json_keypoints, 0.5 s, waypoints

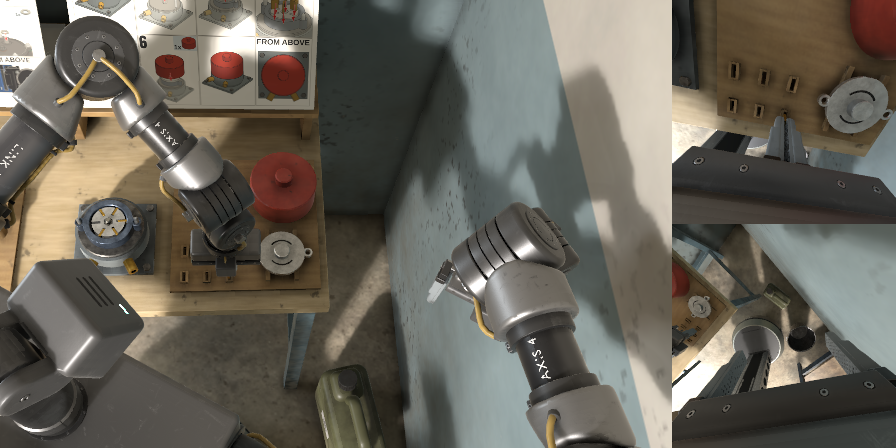R 402 -374 341, 0 0 -100, 0 -100 0, 110. L 400 9 41, 0 0 -100, 50 -87 0, 3. Camera 17 -257 1210, 43 11 -90, 44 -89 10
{"right": {"points": [401.9, -374.0, 461.0, 401.8, -309.0, 341.0, 401.8, -439.0, 341.0]}, "left": {"points": [399.2, 9.0, 161.4, 405.2, -0.9, 41.4, 393.9, 18.9, 41.4]}}

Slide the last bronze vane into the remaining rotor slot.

{"right": {"points": [401.6, -374.0, 461.1, 402.3, -309.0, 341.1, 400.8, -438.9, 341.1]}, "left": {"points": [392.3, 47.3, 195.6, 394.8, 38.1, 75.5, 389.4, 57.3, 75.6]}}
